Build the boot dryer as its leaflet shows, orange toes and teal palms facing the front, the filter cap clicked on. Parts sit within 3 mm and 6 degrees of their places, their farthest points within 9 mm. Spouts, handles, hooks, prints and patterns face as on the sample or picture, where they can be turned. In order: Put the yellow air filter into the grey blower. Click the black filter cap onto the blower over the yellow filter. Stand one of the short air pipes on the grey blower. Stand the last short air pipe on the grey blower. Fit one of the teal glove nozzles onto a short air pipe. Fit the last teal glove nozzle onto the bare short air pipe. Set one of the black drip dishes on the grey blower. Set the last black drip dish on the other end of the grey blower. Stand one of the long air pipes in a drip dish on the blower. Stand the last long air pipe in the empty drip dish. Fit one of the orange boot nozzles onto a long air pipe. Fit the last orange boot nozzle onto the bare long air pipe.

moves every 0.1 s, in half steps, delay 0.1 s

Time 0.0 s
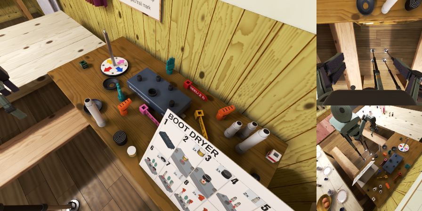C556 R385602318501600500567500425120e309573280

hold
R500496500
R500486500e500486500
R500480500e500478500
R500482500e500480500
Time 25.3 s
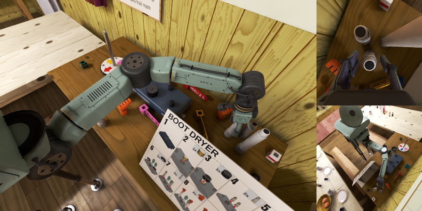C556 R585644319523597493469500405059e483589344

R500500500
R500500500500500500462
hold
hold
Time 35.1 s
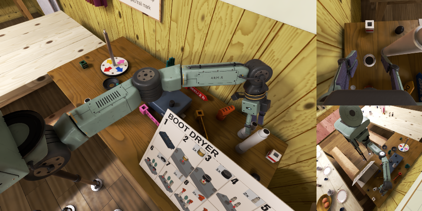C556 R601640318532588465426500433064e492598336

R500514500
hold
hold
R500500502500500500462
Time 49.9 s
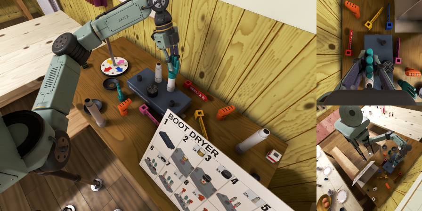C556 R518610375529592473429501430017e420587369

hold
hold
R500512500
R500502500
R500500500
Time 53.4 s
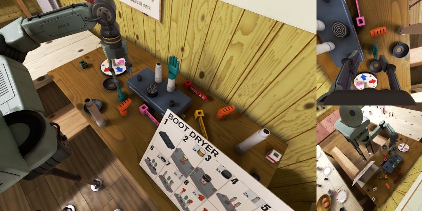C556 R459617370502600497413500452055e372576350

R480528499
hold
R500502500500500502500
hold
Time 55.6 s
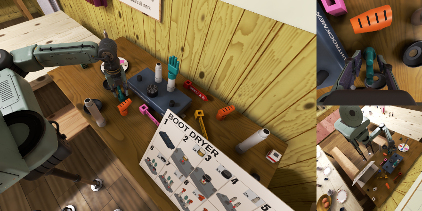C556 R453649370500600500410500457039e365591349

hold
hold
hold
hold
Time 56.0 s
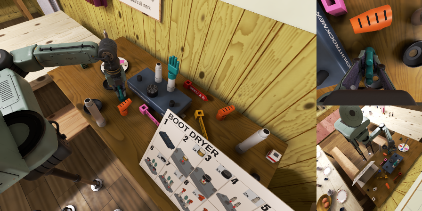C556 R453649370500600500410500457017e365591349

hold
hold
hold
R502480502500498500500
R509458507
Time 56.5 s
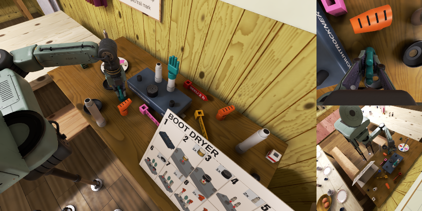C556 R453649370500600500410500457017e365591349

R523432519500494500500
R537416529500490500500e546452521
R552404535500484500500e556440524
R560402537500482500500e569440526
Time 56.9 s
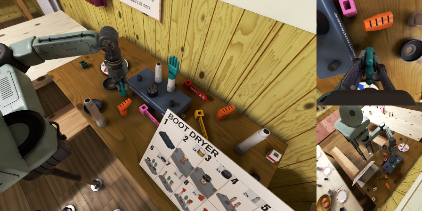C556 R458634374500600500412500452017e373582353

R569404538500480500500e575444525
R573410537500480500500e580448522
R580412536502480500500e590448521
R582420534502482500500e592454516
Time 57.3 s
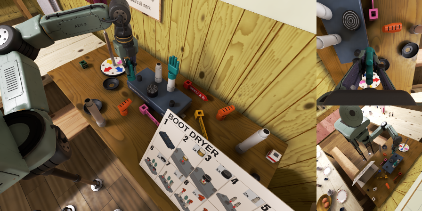C556 R472615382500600499420499441017e390571358

R590430533502484500500e599458513
R594444530502486500500e603468511
R591470527502488500500e597482510
R580494522502490500500e584496509
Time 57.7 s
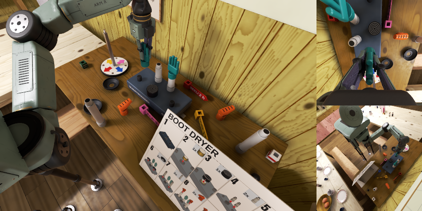C556 R491601388500600499427499432017e411564360

R559510517e558506507
R536514513502498498500e533508505
R515512508
hold
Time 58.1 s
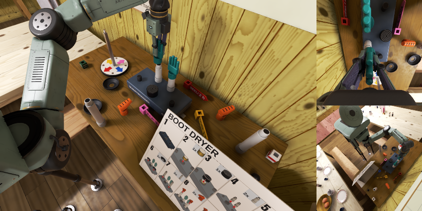C556 R501602391500600500429500429017e419565361

hold
hold
hold
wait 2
R500512500500498502500
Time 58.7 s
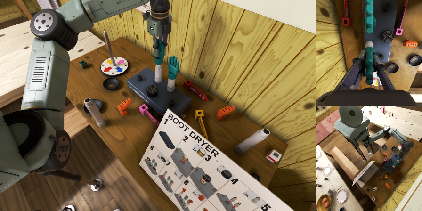C556 R502603391500600500429500429017e420565362

R502522500
R502528500
R500522500
R498522500
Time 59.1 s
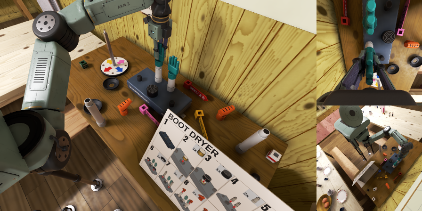C556 R502607391500600500430500429017e420567362

R500520500
R500526500
R500530500
R500532500e494508503
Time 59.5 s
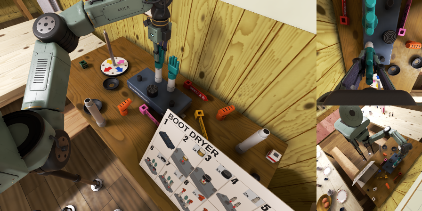C556 R502610391500600501430500429017e419568363

R500532500
R500524500
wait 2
R500512500
R500502500
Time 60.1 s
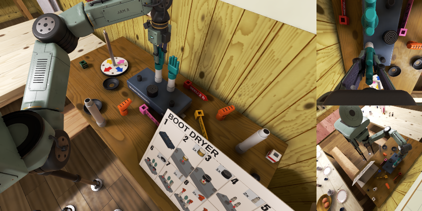C556 R502612391500600500430501429017e418569363

R500500500
hold
hold
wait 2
R500500500500500502519
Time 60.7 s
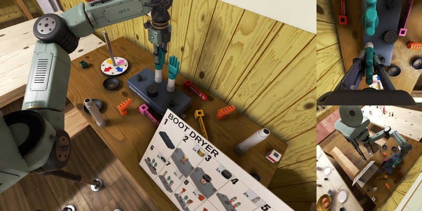C556 R502612391500600500430500429017e418569363

hold
R500500500500500500500
hold
hold
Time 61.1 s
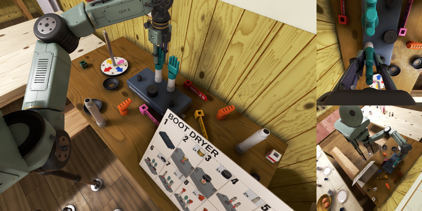C556 R502612391499600500430500429032e419569363

hold
R500490500
R500472500
R500446500e512472488
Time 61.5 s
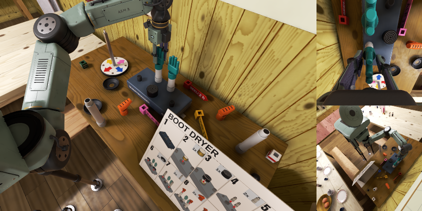C556 R502609391500600500430500429036e419568363

R500424500e518462483
R500414500500496500540e521460481
R500420500498490498540e522466483
R500436500495480497540
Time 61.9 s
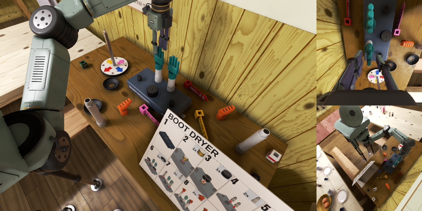C556 R502593391500600500432500427040e423561359

R496454501493468495540
R492470501493466495540
R492478501493474497540
R494486501496486499540
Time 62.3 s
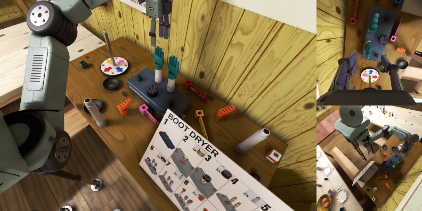C556 R501586391504600495448498414073e423558358

R496492501498494500540
R498498500500498500534
hold
hold
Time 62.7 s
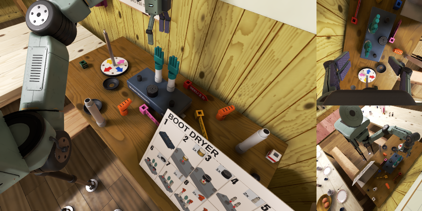C556 R500585391504600495451497413104e423558358

hold
B494503505
B482509515
B467516528
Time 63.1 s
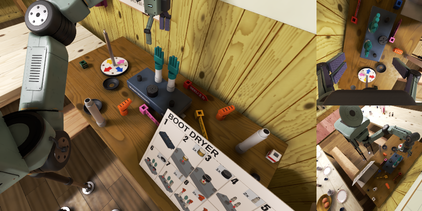C556 R496585392503600495452497412116e418558357

B456521537
B451523542
B455522539
B464518531
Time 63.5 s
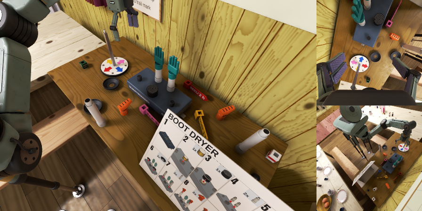C556 R462585397505600495461497408116e394558355

B478511519
hold
hold
hold
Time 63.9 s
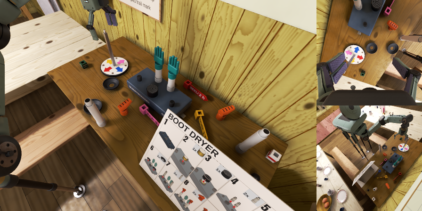C556 R447585397505600495465498406116e376558352

hold
hold
hold
hold
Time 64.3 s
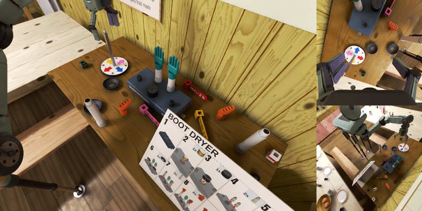C556 R447585397505600495465497406116e376558352

R488522502500492500500
R476548504500482502500
R463582508498466502500e444524503
R457602507499450504500e435528500
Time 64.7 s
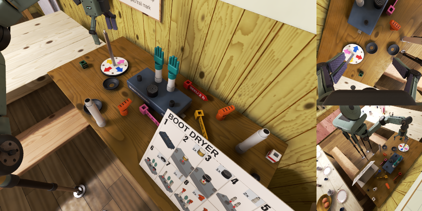C556 R444591398504600496473497404116e373560352

R456612505501436504500e435528498
R464612500501430504500e444540503
R471608496501426504500e455548507
R477604495501424504500e464542505
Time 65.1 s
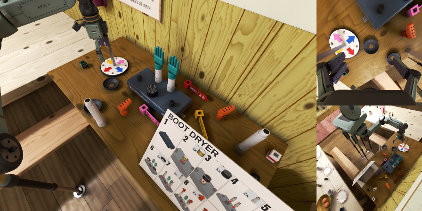C556 R436614398503600497518497402116e360566352

R485598492501426504500e474526500
R490600487501424504500e480520499
R498600484503430504500e488518502
R502594484502440502500e493522505
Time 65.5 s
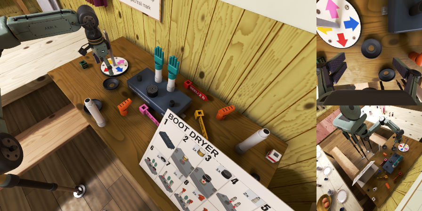C556 R433635396501600499566499425116e354573353

R506572485502458500500e497520507
R506546489500476500500e499514504
R503522493500490500500
hold
